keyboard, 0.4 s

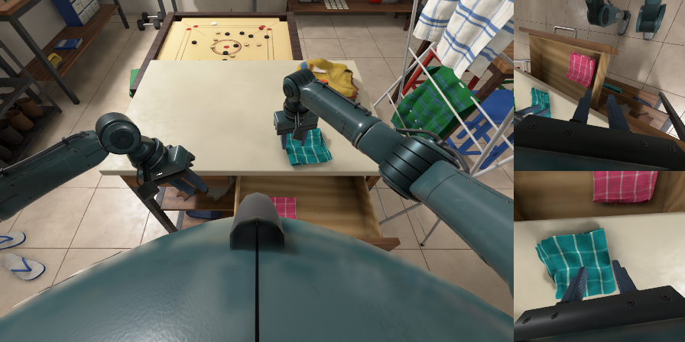R 110 540 481, 6 100 4, -98 6 -17, 46. L -145 484 288, 46 89 -1, -89 46 0, 28. Base. Head 0 55. Camera 1352, 0 82 57, 100 0 0

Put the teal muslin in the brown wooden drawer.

R> f15 w1
